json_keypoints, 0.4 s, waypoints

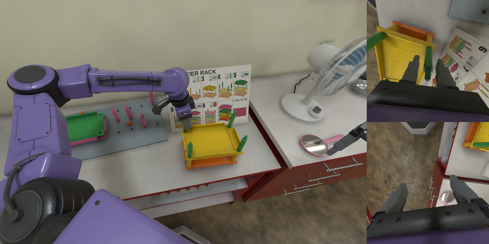R 401 -234 372, 0 0 -100, 56 83 0, 94. L 489 210 185, 11 -13 -98, 75 66 0, 38. Base. Head 27 51. Camera 118 34 691, 56 28 -78, 45 -89 0
{"right": {"points": [400.7, -233.8, 492.1, 368.4, -280.7, 372.1, 432.6, -186.5, 372.2]}, "left": {"points": [475.6, 225.4, 303.6, 510.9, 228.9, 185.4, 467.6, 190.5, 185.4]}, "base": [0.0, 0.0, 0.000], "head": [0.465, 0.891]}

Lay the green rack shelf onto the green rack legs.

{"right": {"points": [400.7, -233.6, 492.1, 368.4, -280.5, 372.1, 432.6, -186.3, 372.2]}, "left": {"points": [453.7, 270.1, 355.7, 487.6, 275.0, 237.1, 444.3, 236.6, 237.2]}}
